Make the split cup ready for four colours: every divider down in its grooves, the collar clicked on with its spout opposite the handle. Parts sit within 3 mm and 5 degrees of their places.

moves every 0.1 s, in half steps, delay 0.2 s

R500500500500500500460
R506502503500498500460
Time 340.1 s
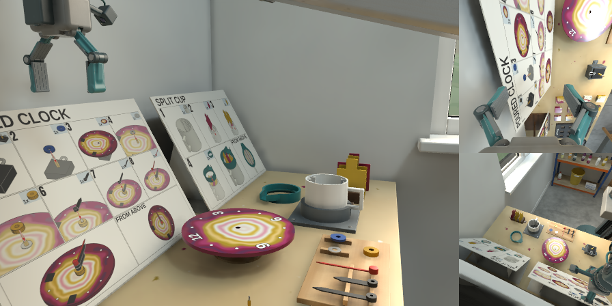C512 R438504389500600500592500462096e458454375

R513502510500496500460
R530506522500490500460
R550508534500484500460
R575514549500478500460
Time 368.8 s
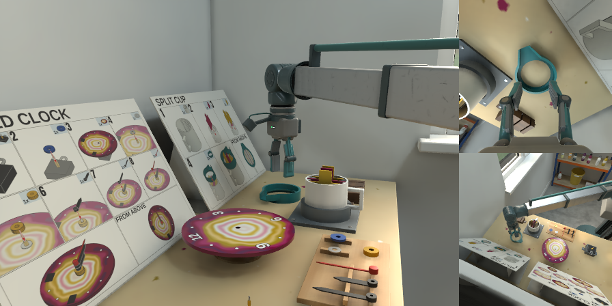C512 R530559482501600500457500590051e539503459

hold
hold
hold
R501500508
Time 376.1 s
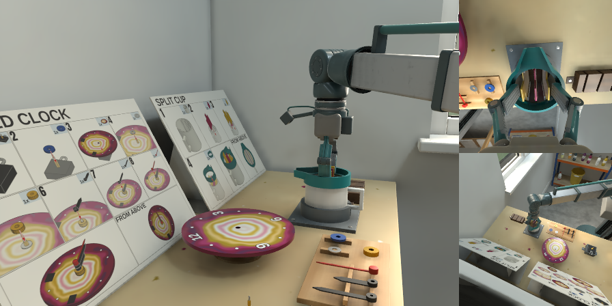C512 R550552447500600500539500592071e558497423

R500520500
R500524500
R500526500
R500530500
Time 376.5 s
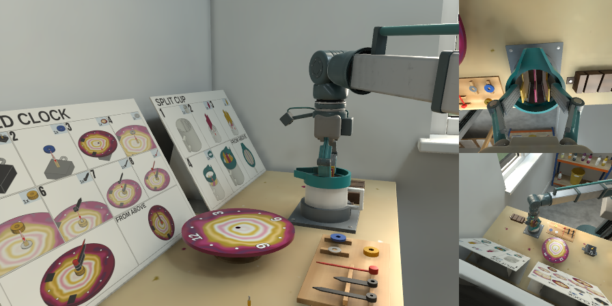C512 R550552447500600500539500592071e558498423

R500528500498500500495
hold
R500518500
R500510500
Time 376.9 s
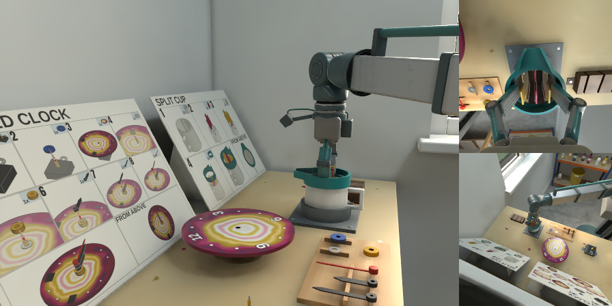C512 R550553447500600501539499592074e558499423

R500500500
R500490500
R500486498
R500486498
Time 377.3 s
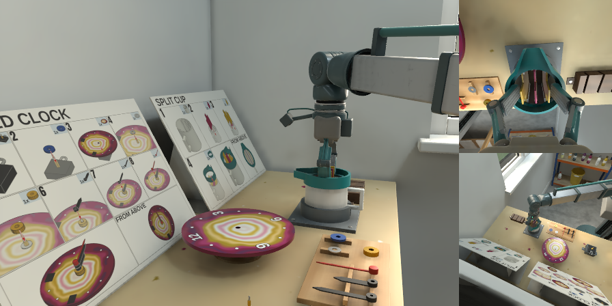C512 R550553447500600501539499592071e558498423

hold
R500492500
hold
hold
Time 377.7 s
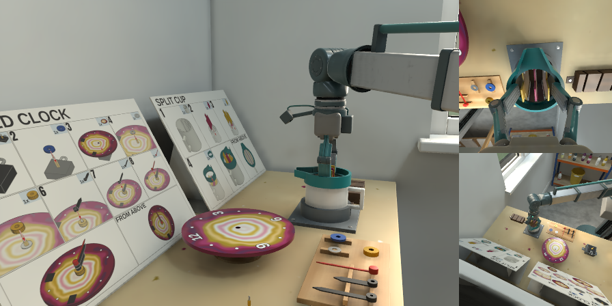C512 R550551447500600500539500592070e558496423

hold
R500498500
hold
hold
R500502500
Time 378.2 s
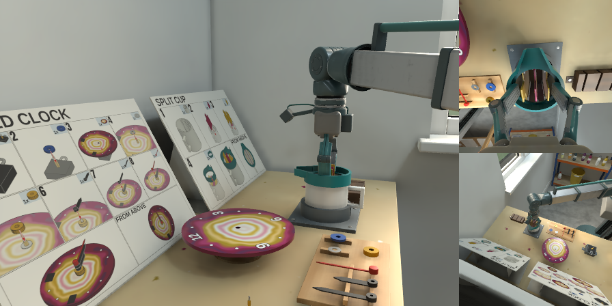C512 R550550447500600500539500592070e558496424

R500506500
R500508500
R500508500500500500490
R500502500500500500490
R500496500500500500490
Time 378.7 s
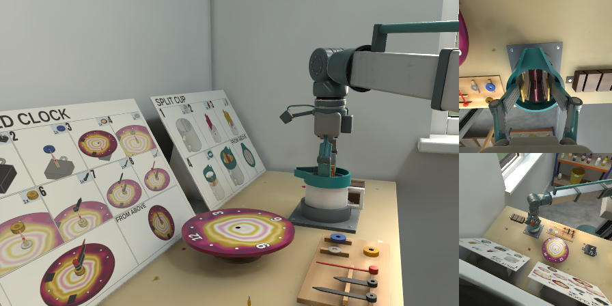C512 R550551447500600500539500592070e558497424

R500494500
R500494500500500500487
hold
R500496500
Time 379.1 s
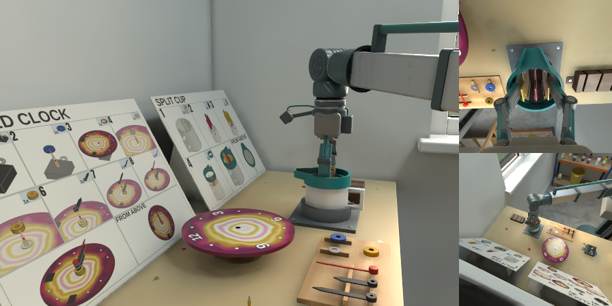C512 R550551447500600500539500592062e558496424

hold
hold
hold
hold
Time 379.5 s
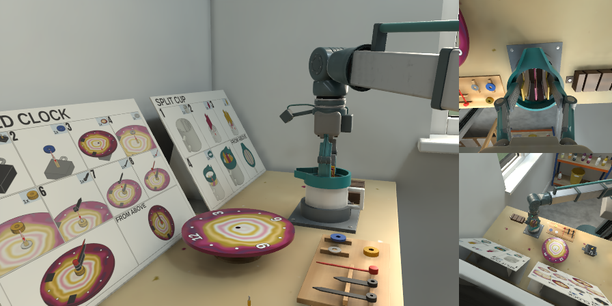C512 R550550447500600500539500592061e558496424

R500492500
R500478500
R502454498
R506430497500500500540
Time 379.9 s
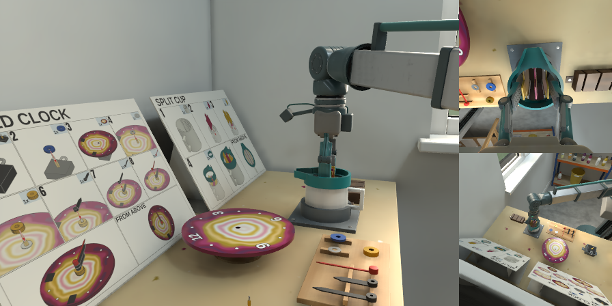C512 R550550447500600500539500592054e558496424

R519410492500500500540
R534402488500500500540
R540412484500500500540
R538430484
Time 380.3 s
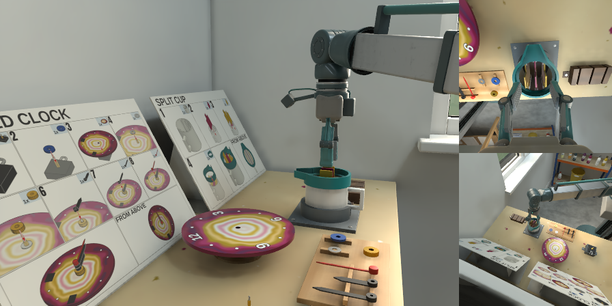C512 R551540446500600500539500592056e559487423

R528454487
R517472492
hold
hold
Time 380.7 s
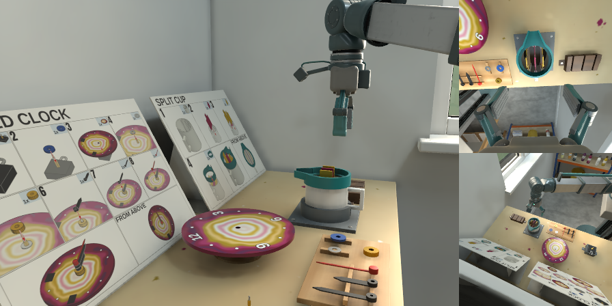C512 R557527444500600500539500592096e565476421

hold
hold
R500500500
hold
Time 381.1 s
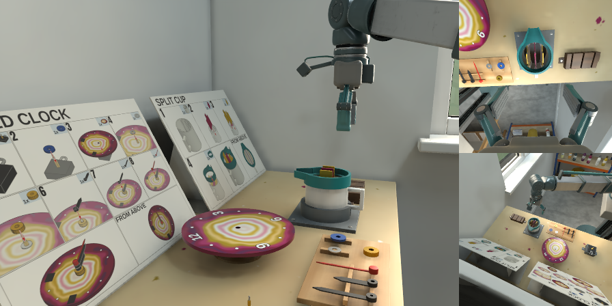C512 R558526443500600500539500592096e566474420

hold
hold
hold
hold
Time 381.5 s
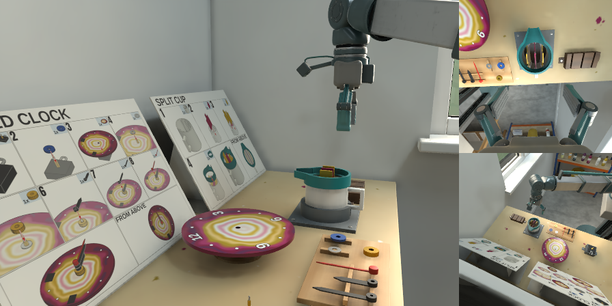C512 R558526443500600500539500592096e565474420

hold
hold
hold
hold
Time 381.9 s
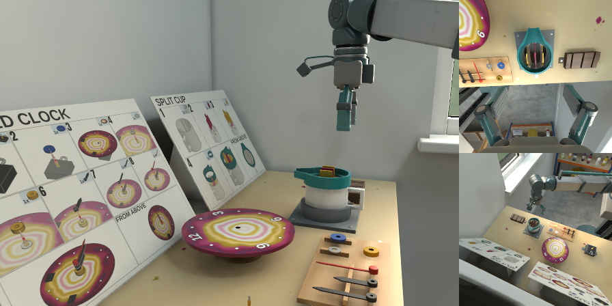C512 R558526443500600500539500592096e565474420

done
